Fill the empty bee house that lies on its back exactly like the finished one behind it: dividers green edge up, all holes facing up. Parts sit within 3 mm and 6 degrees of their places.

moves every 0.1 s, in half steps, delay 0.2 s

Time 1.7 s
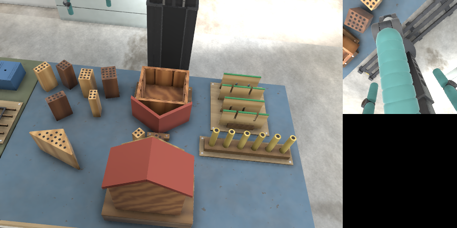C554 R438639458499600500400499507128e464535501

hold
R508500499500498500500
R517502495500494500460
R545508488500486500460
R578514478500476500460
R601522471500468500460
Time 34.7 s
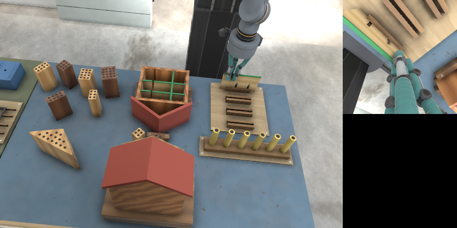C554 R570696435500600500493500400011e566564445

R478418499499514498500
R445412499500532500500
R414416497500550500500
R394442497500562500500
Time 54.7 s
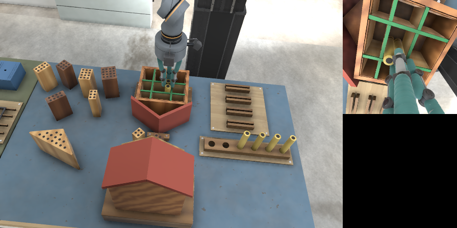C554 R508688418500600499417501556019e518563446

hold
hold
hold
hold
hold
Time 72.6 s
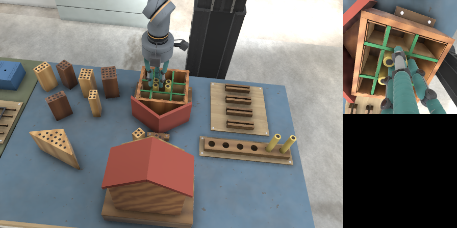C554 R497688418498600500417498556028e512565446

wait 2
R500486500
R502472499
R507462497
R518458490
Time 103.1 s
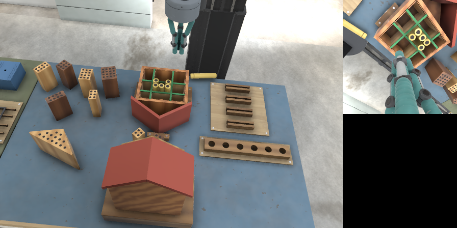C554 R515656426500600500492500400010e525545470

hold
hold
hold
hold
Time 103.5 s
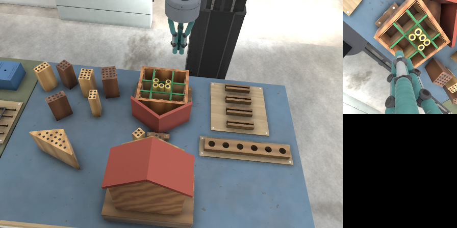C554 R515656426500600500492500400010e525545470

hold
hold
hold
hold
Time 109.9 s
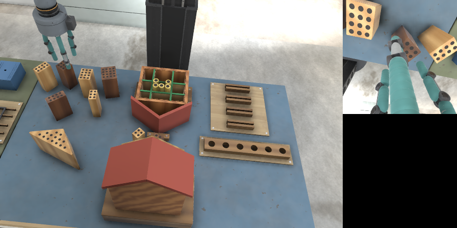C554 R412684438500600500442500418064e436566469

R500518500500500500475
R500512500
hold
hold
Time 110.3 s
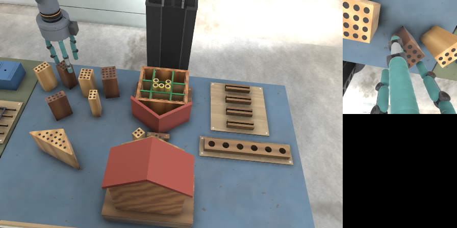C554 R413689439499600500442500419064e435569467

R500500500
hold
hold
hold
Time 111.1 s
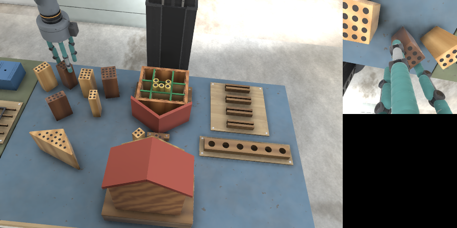C554 R413690439499600500442500419049e435570467

R500468500
R500438500
R502414499
R516402496500504500500
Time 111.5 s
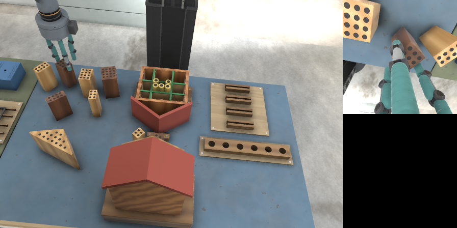C554 R412687439499600500442500419049e435567468

R536404492500510500500
R568418482502518499500
R598438476502526499500
R614468472502530499500
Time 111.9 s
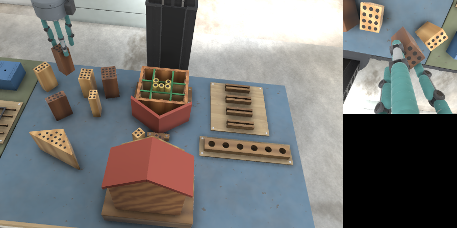C554 R416666438499600499439498421049e443554475

R618488470501530497500
R616498471501530497500
R617500473501532497500
R617500473499532498500
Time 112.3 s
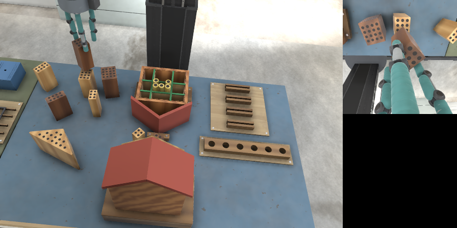C554 R439658433499600500423499436049e458546474

R617500473499530498500e559496480
R615500474502530499500e558500478
R614500472499532498500
R616502471499532498500
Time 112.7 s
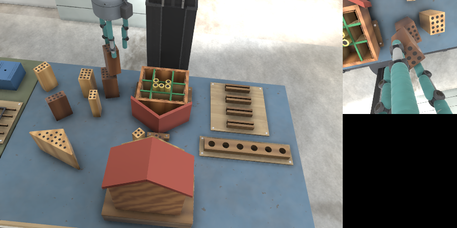C554 R466658427499600500410499456049e472543469

R618500472499532498500
R616500471499532498500
R615500474499532498500
R610500473499530498500
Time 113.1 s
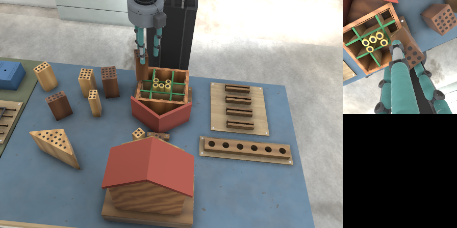C554 R491658421499600500402499480049e487543463

R602500475499526498500
R571500483500518500500
R537498491499510498500
R514498496499506498500
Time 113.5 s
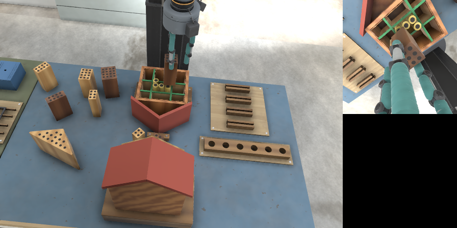C554 R516658416500600500400500503049e502545457

hold
hold
hold
R500500500
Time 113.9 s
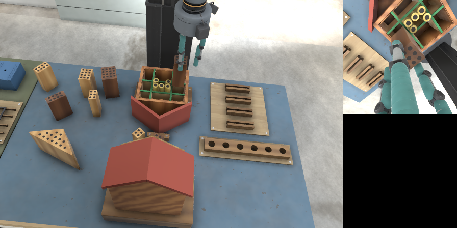C554 R521658414500600500400500508049e505546456

hold
hold
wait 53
R502502499
R505504496
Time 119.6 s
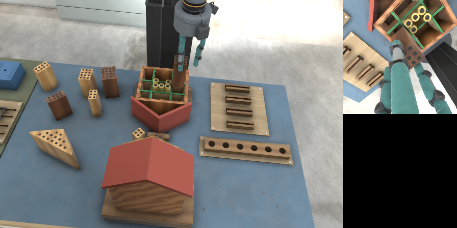C554 R521658414500600500400500508049e505546456

R505506496
R504508498
R502516499
R500528500
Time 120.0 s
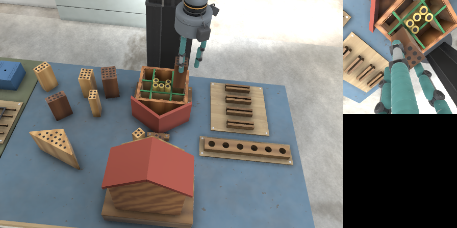C554 R522659414500600500400500508049e506547455

R500540500
R500546500
R500554500
R498558501
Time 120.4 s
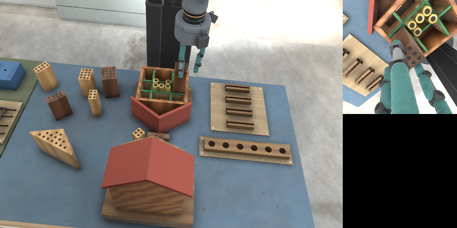C554 R522667414500600500400500508049e507550452

R498560501
R500558500
R500550500
R500538500
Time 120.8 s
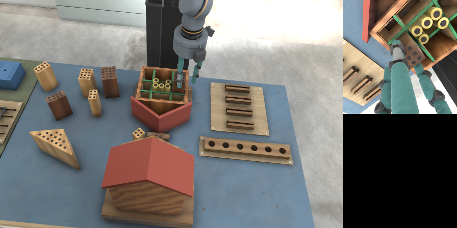C554 R522680413500600500400500508049e510557445

R498524501
R498512501498500501510
R500506500498500501509
R500504500500500500500
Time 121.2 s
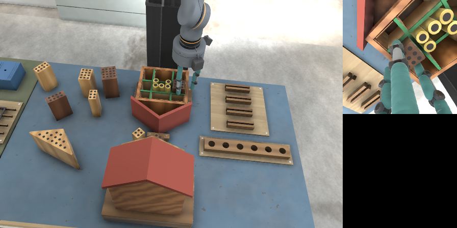C554 R522688414500600500400500508050e511563441

R500502500
hold
hold
hold
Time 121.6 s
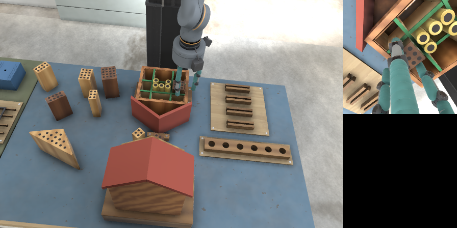C554 R522688413500600500400500508058e511563441

hold
R500488500
R500474500
R498460494
R494456485499502498500
R486472456498508494500
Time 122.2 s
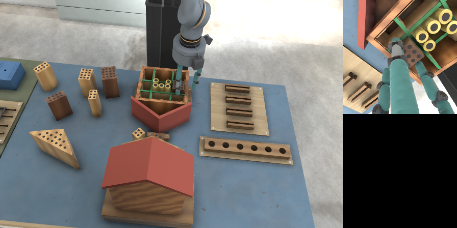C554 R522685413500600499400500508059e511561442

R476490428497514493506
R468502409498518490500
R466506399496518486500
R466506397495518487500
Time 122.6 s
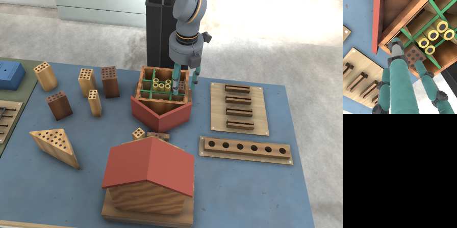C554 R519679404503600498401504513059e506560441

R466506397493518488500
R465506395495520487500
R465506395495520487500
R466506399495518489500
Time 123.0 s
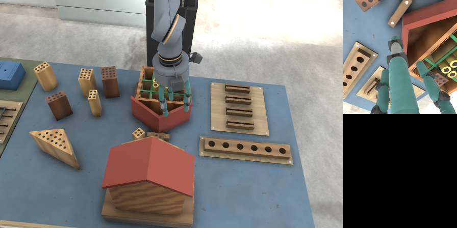C554 R512680382512599495405513527064e498570431

R471504410495514489500
R481502439495510493500
R490502465497506497500
R497500484
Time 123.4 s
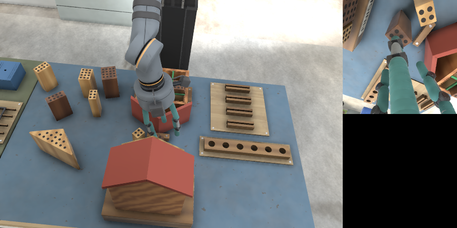C554 R505681361521597491411522539065e492588422

hold
hold
hold
R496506502498502501500
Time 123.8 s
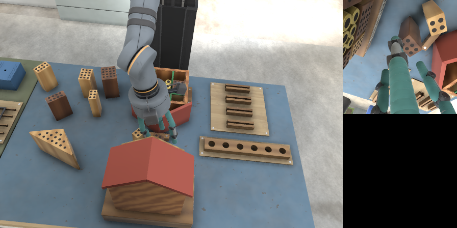C554 R503681356522597490412524541065e492594420

R494512502
R494518500
R497522499
R500522500500502500500
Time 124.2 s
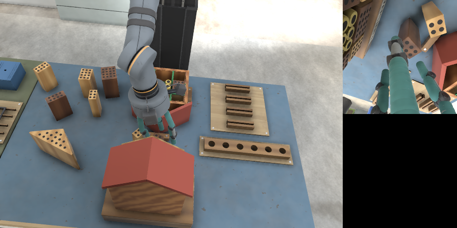C554 R503682356521597489413524542065e492593420

R500514500498502501475
R500508500
hold
hold
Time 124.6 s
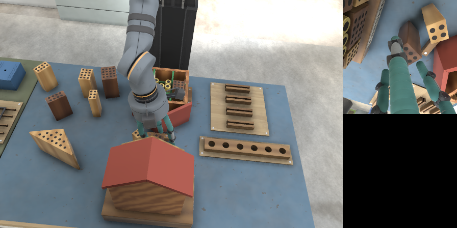C554 R502687356521597488413524543064e491595420

hold
hold
hold
hold
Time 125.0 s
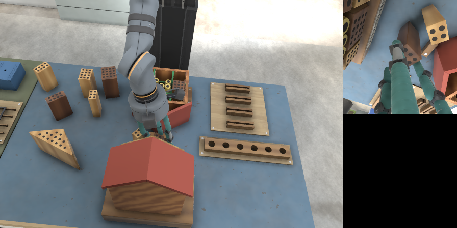C554 R502687356521597488413524542050e491595420

hold
R500490500
R500474500
R500446500
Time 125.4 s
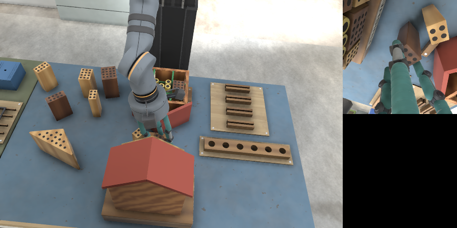C554 R502687356521597488413524542049e491595420

R499422503
R498410505502498499500
R497410514502496499500
R494416542502492499500
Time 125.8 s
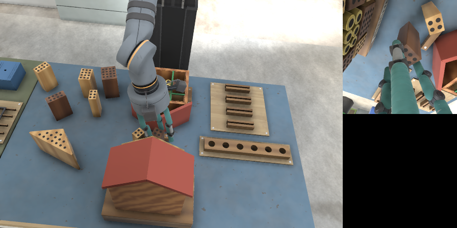C554 R502676356521597487413524542049e492587422

R490426574502488499500e478406555
R485452598502484499500e470412569
R483478609502480499500
R484496611504478498500
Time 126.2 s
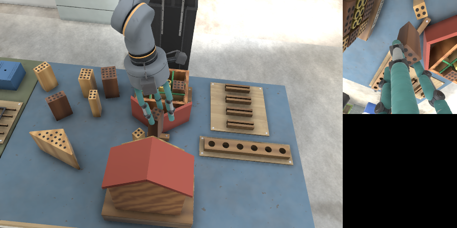C554 R501658365522597488411524537049e489570430

R484502613504478500500
R484502613504480500500
R484500611504480498500
R484500607504480498500
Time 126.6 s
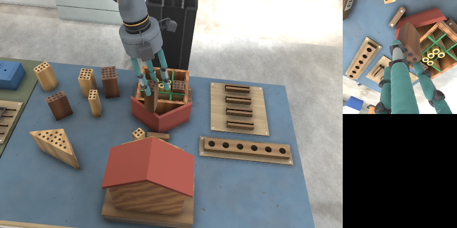C554 R497655388523597492406524523049e483555446

R486500595504482500500
R490502565504488500500
R495502535502494499500
R499502513502496499500
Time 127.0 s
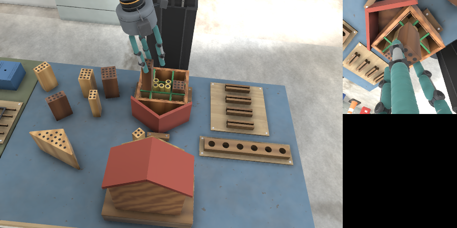C554 R493655411524597495404524510049e479546460

hold
hold
hold
hold
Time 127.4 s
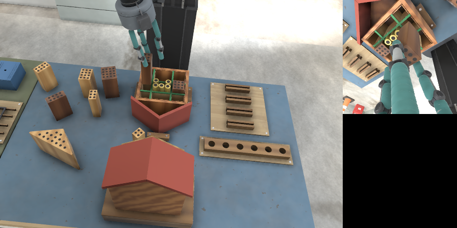C554 R492655416524597497403524507049e478545462

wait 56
R498506501
R496512502
R498522501
R498530501
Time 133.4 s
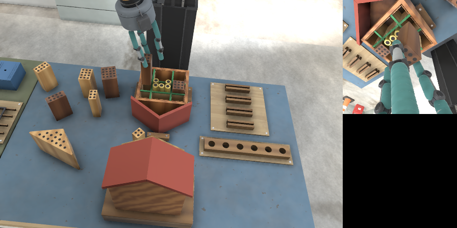C554 R492656416524597498403525507049e478545461

R500542500
R500550500
R499556503
R498556501
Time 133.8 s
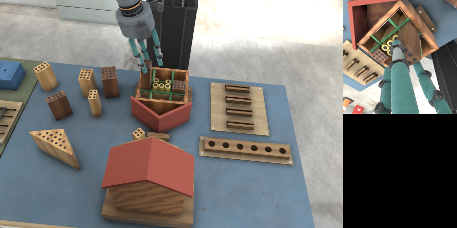C554 R492664416525597498403525507049e477549458

R498558501
R500556500
R500548500
R498536501
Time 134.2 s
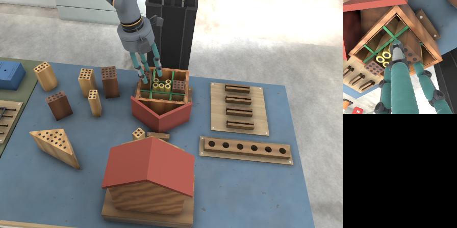C554 R492678416525597498403525507049e476556451

R499524503
R498514501501500502510
R500506500
R500504500
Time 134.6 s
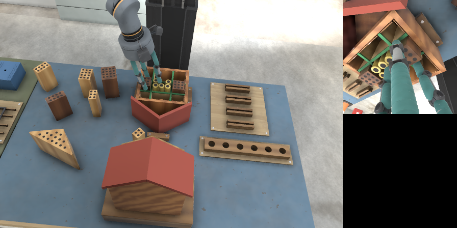C554 R492685416525597497403525507049e475562447

R500502500500500500500
hold
hold
hold
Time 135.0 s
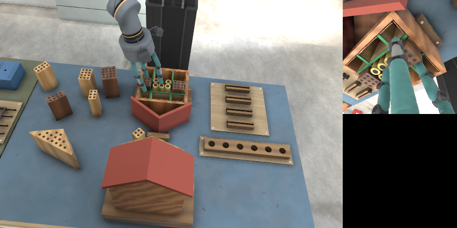C554 R492686416524597498403524507059e476563446

hold
R500484500
R497468499
R483466496499500503500
R463474489500498506505
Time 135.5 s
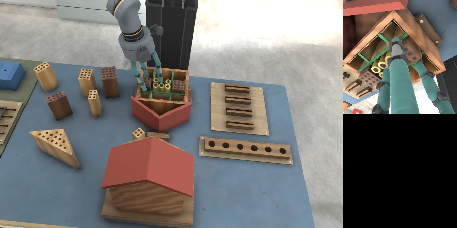C554 R492683416524597498403524507059e476562447

R432488477500494511500
R403502465500492515500
R389512462501492517500
R385516464501492519500
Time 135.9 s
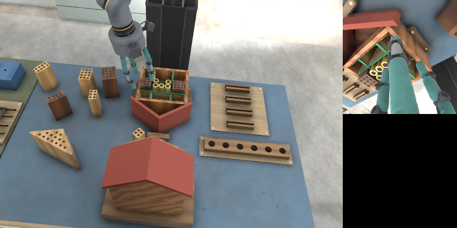C554 R480679412518598497402518504065e473558448

R387516463501492519500
R397514465501492517500
R425510475499494513500
R458504487499496509500
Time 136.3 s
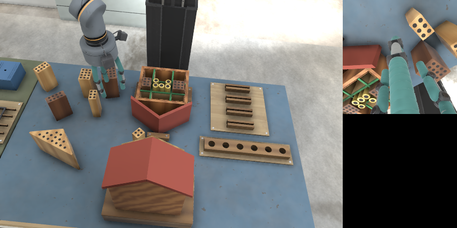C554 R456681404506600500400506498064e465565444

R484500494
hold
hold
hold
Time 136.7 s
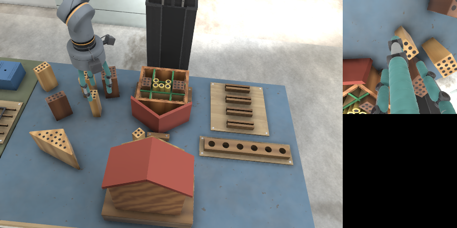C554 R447682401501600500400501496064e461569442

R498506501501500502500
R497512503e496510502
R496520502499500503500
R496522502
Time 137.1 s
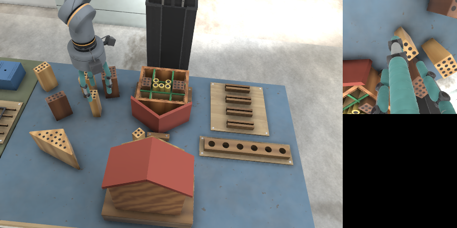C554 R447683401500600500400500496064e461569442

R498518501
R500514500500500500475
R500508500
R500504500
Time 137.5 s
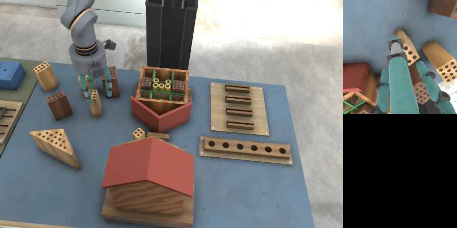C554 R447687401499600499400499496064e461572441

hold
hold
hold
hold
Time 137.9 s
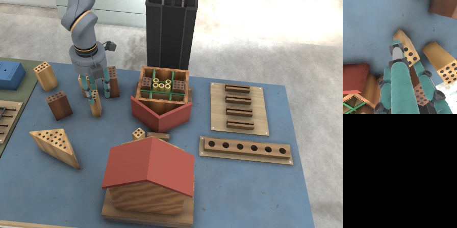C554 R446688401499600499400499496050e460573441

hold
hold
hold
R500490500
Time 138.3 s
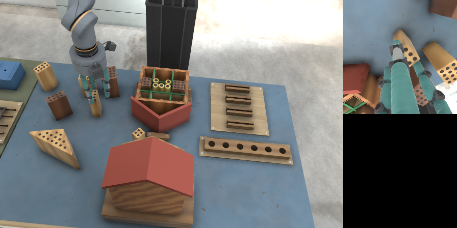C554 R446688401499600499400499496049e461573441

R502474499
R506446500500504500500
R517420499500512500500
R543410499502530499500
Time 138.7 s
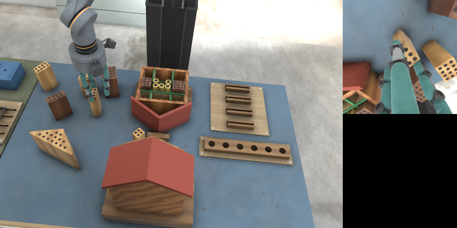C554 R447684401499600499400499496049e461571442

R572410496502550499500
R594416495503564501500
R604430495503570501500
R607458496502572499500
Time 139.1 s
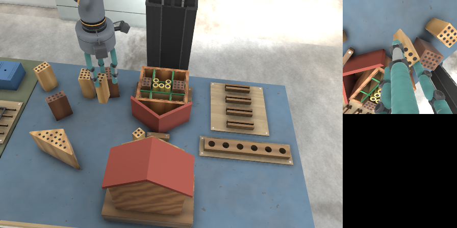C554 R458664401499600499403499525049e469558447

R607482496502574499500
R606496494500574500500
R606500494500574500500
R606500494499574498500
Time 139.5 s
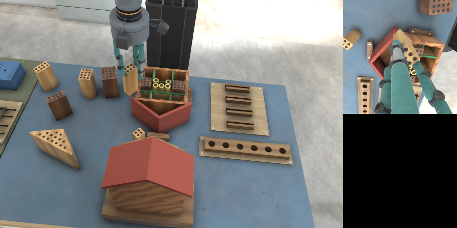C554 R482656400499600500431499573049e484550449

R604500495499572498500e558500493
R598502496499568498500e554502495
R585500497500560500500e552502494
R560500499500542500500
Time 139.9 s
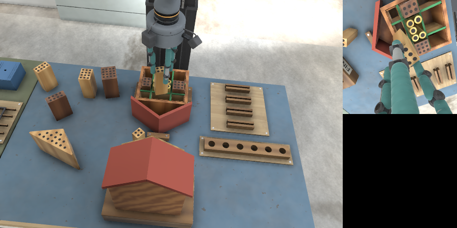C554 R505656399499600500480500598049e498549447

R532500498499522498500
R510500498499510498500
hold
hold
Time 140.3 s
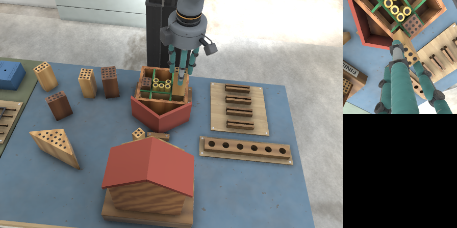C554 R517657399499600500507500600049e506549446

hold
hold
hold
hold
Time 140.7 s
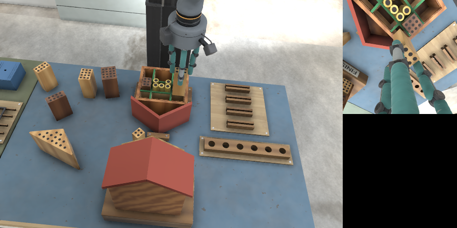C554 R516657399500600500508500600049e507549446

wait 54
R499504503
R499512503
R499522503
R500530500
R500540500
